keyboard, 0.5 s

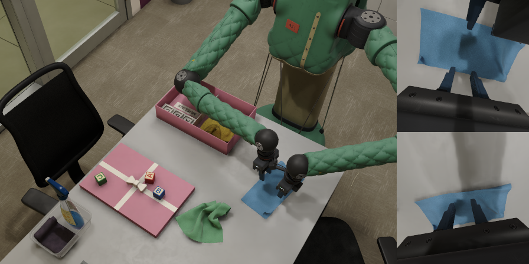R 286 1510 958, 10 99 -9, 66 0 75, 37. L 351 1510 878, -9 99 9, 67 0 74, 36. Base. Camera 2324, 1 79 61, 100 -1 0

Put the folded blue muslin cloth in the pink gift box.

R> a3 f32 s4 e1 L> d2 f33 w7 j1
